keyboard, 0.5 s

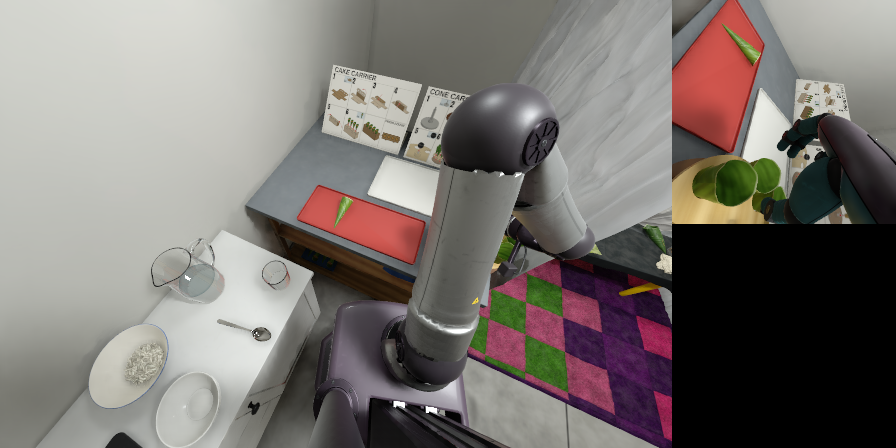R 387 553 353, 23 87 44, -78 -11 62, 55, tips 15 12 124, 24 82 125, 6 82 125, -10 41 65, -21 39 59. Base. Head 8 58. Camera 760, 0 85 53, 100 0 0

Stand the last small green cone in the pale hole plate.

> a96 f28 w84 k22 q3 j13
